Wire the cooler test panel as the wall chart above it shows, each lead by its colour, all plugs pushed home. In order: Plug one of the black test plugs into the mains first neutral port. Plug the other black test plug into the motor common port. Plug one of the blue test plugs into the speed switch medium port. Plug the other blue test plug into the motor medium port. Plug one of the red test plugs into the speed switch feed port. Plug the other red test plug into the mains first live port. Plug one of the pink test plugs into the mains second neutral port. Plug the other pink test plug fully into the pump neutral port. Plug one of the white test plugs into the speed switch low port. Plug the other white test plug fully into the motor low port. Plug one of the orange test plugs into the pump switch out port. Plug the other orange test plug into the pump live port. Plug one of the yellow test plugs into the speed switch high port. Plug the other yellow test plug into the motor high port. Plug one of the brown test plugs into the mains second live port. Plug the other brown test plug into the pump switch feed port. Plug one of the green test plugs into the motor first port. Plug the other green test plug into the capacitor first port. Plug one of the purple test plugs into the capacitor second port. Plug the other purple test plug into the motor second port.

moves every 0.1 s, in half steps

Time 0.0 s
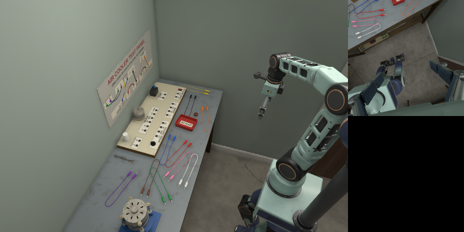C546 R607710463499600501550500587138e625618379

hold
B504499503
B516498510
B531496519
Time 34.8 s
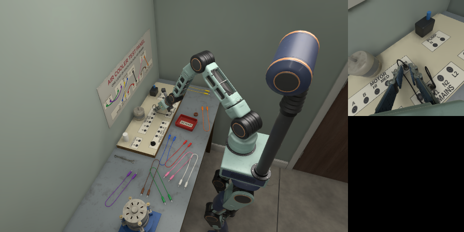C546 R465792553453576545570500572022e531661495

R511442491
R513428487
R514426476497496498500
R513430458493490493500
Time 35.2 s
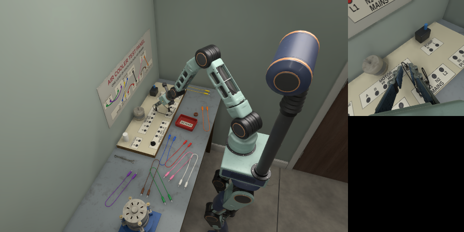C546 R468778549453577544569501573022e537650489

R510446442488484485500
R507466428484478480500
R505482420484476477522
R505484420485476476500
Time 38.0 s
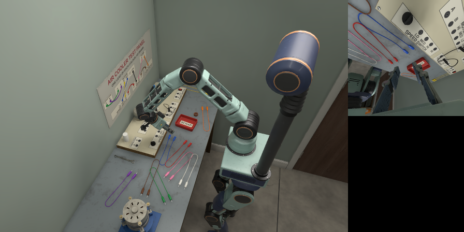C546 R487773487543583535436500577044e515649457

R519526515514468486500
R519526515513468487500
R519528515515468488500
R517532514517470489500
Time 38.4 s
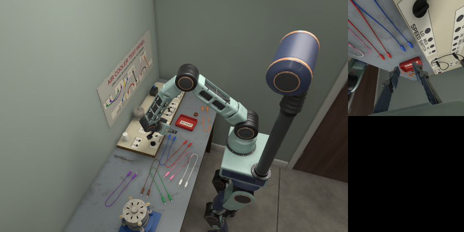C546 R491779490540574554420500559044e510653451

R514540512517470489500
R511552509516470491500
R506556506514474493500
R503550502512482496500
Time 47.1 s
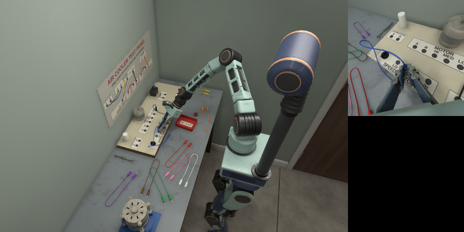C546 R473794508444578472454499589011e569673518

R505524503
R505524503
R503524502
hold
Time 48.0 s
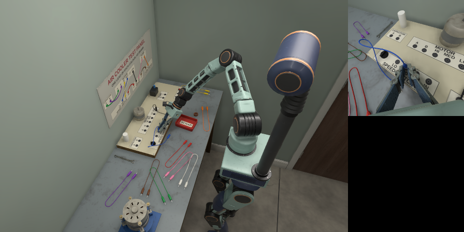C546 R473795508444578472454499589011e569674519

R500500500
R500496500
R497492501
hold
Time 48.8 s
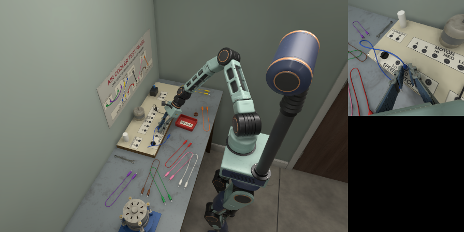C546 R473793508446579472454500589022e567671517

hold
R503490502
R508466503
R513442506
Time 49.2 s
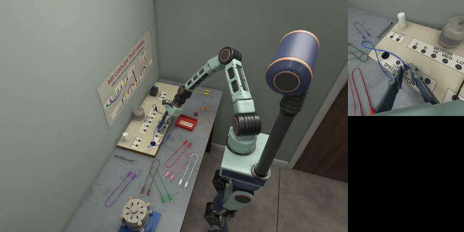C546 R473790508445579472454500589022e569669516

R517428507
R524428504503494495500
R530436494508486488500
R534454484510480481500
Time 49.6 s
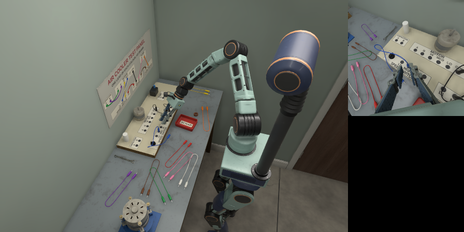C546 R478775509450582472450499587022e571654508

R533470479514478476500
R534482477517476475508
R534484477518474476500
R533486479517474478500
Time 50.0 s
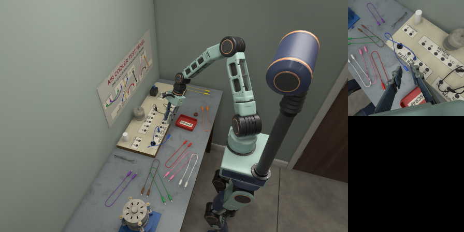C546 R486769504469592476436499577030e563642495

R529490481519474479500
R524498482520474480500
R520506484520474480500
R508524491519472482500
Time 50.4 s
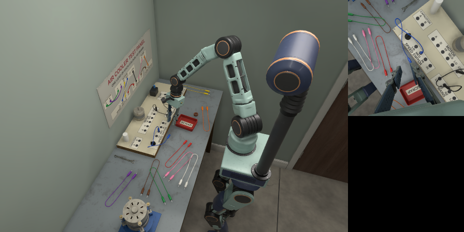C546 R491769500487598486422499563030e555636484

R494546498519470486500
R479568506517472489500
R472584510516474491500
R475580509512478493500
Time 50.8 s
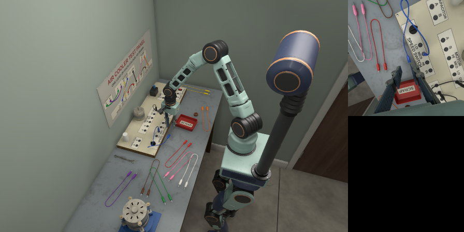C546 R488782501498600496411500545030e540643485

R485562504508486498500
R496538502504494501500
R500516500
hold
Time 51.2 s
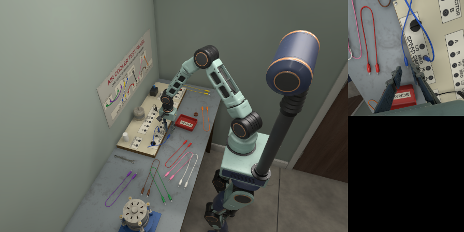C546 R486791502500600500408500539030e534649486

hold
R500506500500500500490
R499516502
R497524501
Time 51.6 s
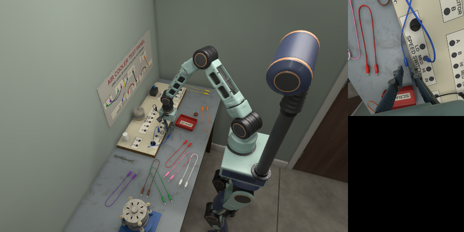C546 R486794502500600500408500539020e533650486

R498528499
R501530498
R500528500
R500526500
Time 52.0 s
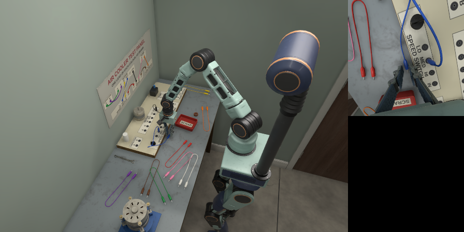C546 R486800501500600500408500539020e530654488

R500520500
R499512502
hold
hold
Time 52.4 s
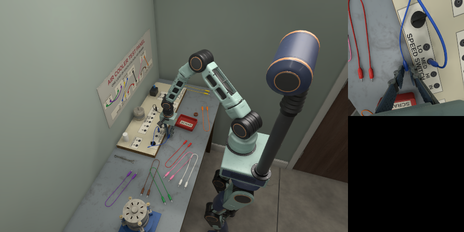C546 R486802502500600500408500539019e528656488

R498500499500500500480
hold
hold
hold
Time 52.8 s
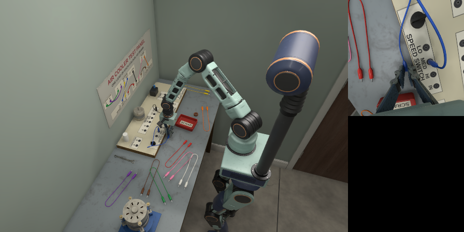C546 R486802501499600500408500539011e528656488

hold
hold
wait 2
R520498492500496500500
R541496482500492500500
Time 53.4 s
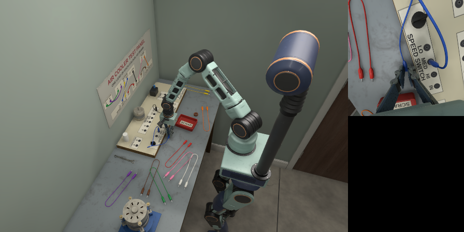C546 R487802501500600500407500538011e529655488

R546498478500490500500
R538502482500492500500
R521504490499496497500
R508500496
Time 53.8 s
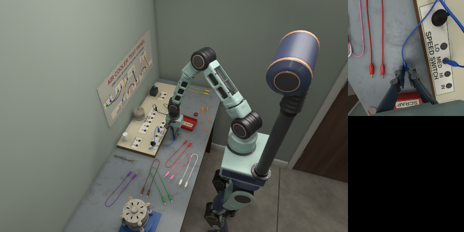C546 R495802497500600500406500533011e531652487

R501500498
hold
hold
hold
R500500500500498500511
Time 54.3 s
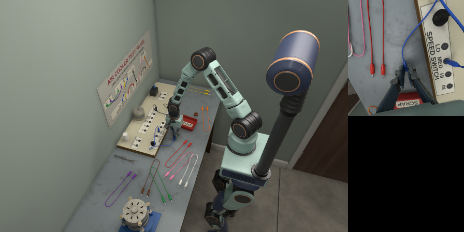C546 R495802497500600500405500533011e530652487

hold
hold
hold
R500496500502502501500
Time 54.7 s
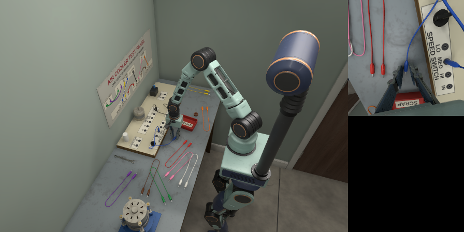C546 R495802497500600500405500532022e531652487

R498476499507500500500
R496450495513500494500
R497422491523500491500
R495406489528500490500
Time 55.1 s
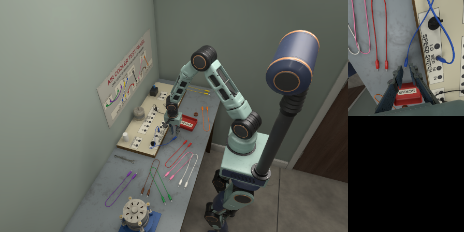C546 R494789496504599512405500532022e530644475

R495402489532500488500
R497410491535500487500
R497430491538500487500
R498452492536500486522
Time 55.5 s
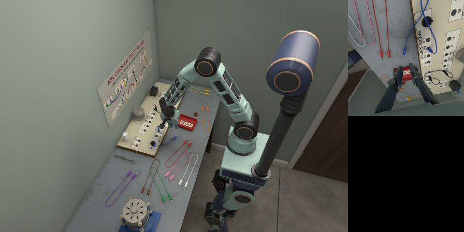C546 R494772493512592537405499532022e531634453

R498482496536500486500
R498512499538500487500e436538431
R500544500538500487500e415566429
R500566500537500488500e405590430
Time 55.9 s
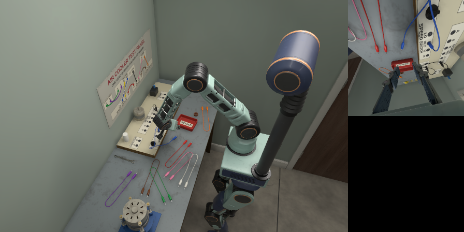C546 R494776493521577560405500532044e519641438

R502582504534500489500
R503584502531500489500
R502570501522500493500
R500550500512498496500
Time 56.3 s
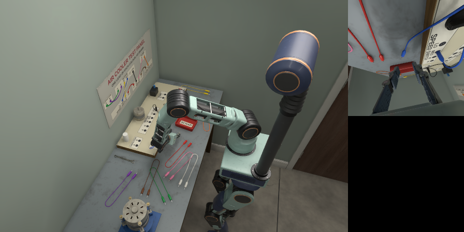C546 R494792493526562574405500533044e501664426

R502526501
hold
hold
hold
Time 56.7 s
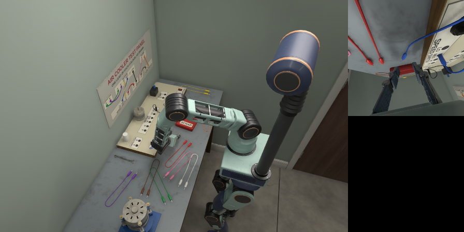C546 R494794493525561575405500532044e499668424

R498504499500506500478
R498506499500514500500
R497506501500518500500
R497506501500516500500
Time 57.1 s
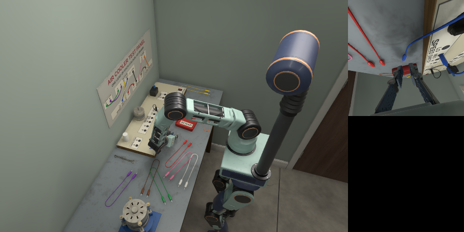C546 R493795493533561572409500541022e498670427

R498506499500516500500
R497506498500516500500
R497506501500518500500
R497506501500518500500
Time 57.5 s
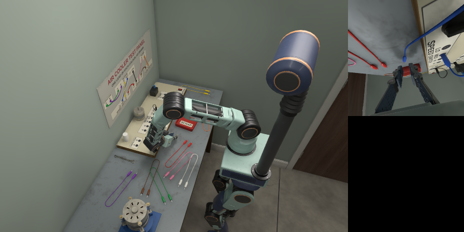C546 R493797493542561567415500553022e497673432

R497506501500516500500
R497506501499516502500
R497506501499518502500
R497508501500518500500
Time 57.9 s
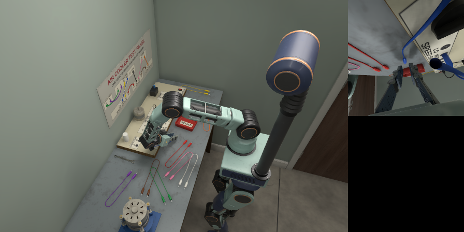C546 R492798493550562561423500563022e495676436

R498510499500516500500
R498514499498514499500
R498520499
R500524500500502500500
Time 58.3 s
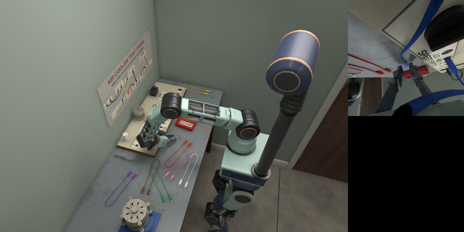C546 R492802493555562556428501569022e494681440

R500516500
hold
hold
R500500500500500500478
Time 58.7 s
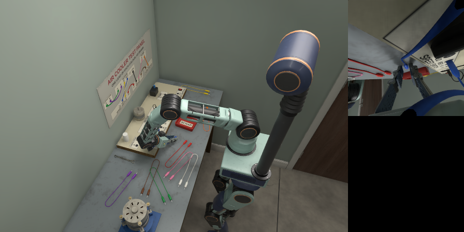C546 R492803493555562557428500569022e493683440

hold
hold
hold
hold
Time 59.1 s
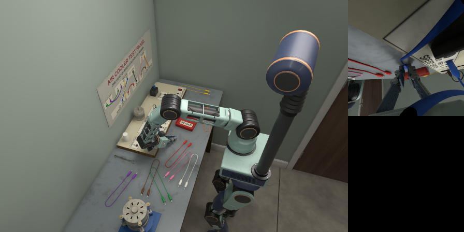C546 R492803493555562557428500569011e493683440

hold
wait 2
R500476500
R499448502499502502500
R500428507494508506500
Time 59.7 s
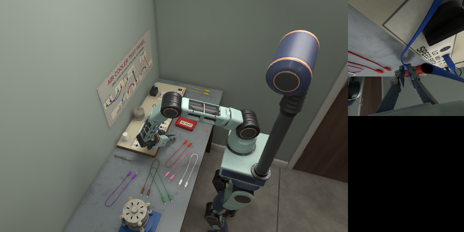C546 R492798493554562556428500569011e495678440

R500424514491514511500
R501442520486520514500
R502464523485526516500
R501478527485528519500
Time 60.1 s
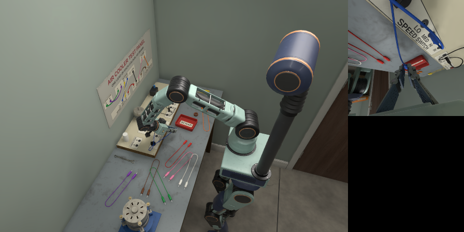C546 R492785497554573542439500579011e502663449

R500482526486528522500
R501482524486526524500
R501482524486526524500
R501482524487526523500
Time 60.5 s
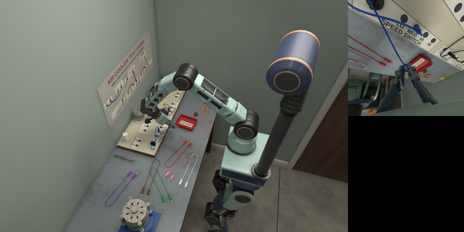C546 R492781502547585523456500590011e511655460

R500482526489526524500
R500482526491526525500
R500480526492528526500
R498482525492528526500
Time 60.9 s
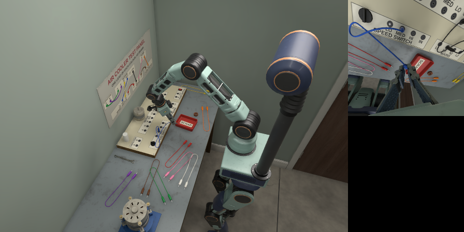C546 R492777508533594509475500597011e520649468

R496482524495526526500
R493484524498526525500
R489486524498526525500
R485488523498528525500
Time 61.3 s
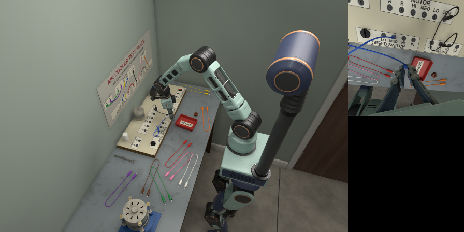C546 R491773513516599501494500600011e529644473

R482488524500528526500
R478490522502528526500
R474492521502528526500
R468494522503528524500
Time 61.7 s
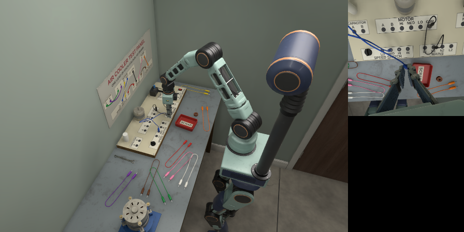C546 R486771518497600500516500599011e535641476

R466496523505528525500
R462498521508528524500
R462498521509530523500
R462498521509528523500
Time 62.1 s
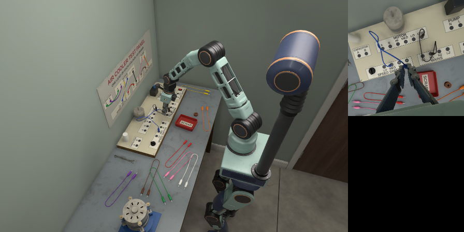C546 R478771523480598508537500593011e537639476

R461498519510528521500
R462498521510528521500
R461498519513528520500
R462498521514530519500
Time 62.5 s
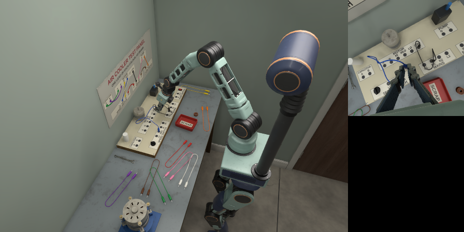C546 R470770528468592521556501583011e536640475

R462500521514530519500
R462512521517528518500
R466530518516526515500
R471554514516522513500
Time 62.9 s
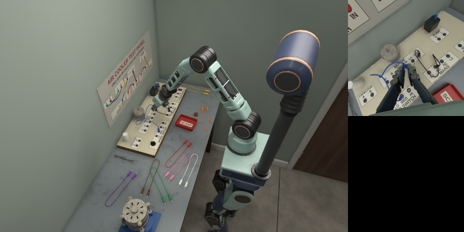C546 R462773532462584538572501570011e526644469

R479570510512518511500
R487566506508512506500
R492550502505506503500
R497526501
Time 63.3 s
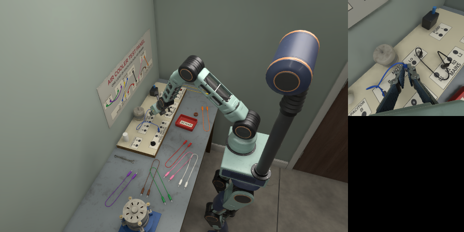C546 R458786534462579547578500562011e516654469

hold
R500500500
hold
R498500499500502500500
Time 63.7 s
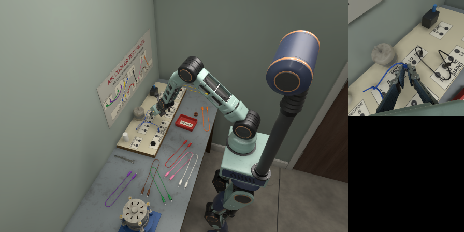C546 R458787534462579548578500562011e515655470

hold
R501500498500500500500
hold
R502500501
